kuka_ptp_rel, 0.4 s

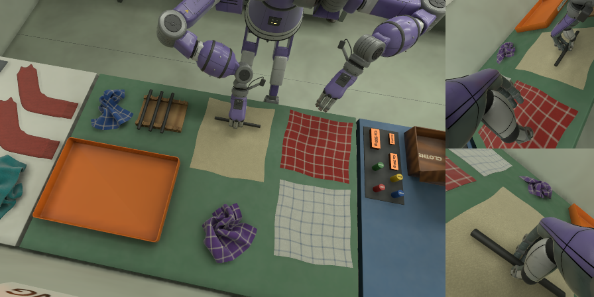R joints -63 145 63 121 34 -71 103, 476 -72 24, 0 0 -100, 100 2 0, 8, tips 15 33 124, 22 57 125, 4 57 126, -12 56 122. L joints 98 89 -69 140 74 -56 26, 392 234 163, 0 1 -100, -86 50 0, 45, tips 15 -17 124, 21 -77 126, 4 -77 125, -12 -78 122. Torso joints 399. Base. Camera 991 -62 971, -37 -5 -93, -19 98 2

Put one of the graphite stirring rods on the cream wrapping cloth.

R: PTP_REL {A1 -0.26, A2 0.03, A3 -0.12, A4 -0.08, A5 -0.34, A6 0.04, A7 0.15}
R: GRIP(0.0)
R: SET_thumb({thumb_x 1.4, thumb_y -0.3, thumb_z 0.6})
L: GRIP(44.6)
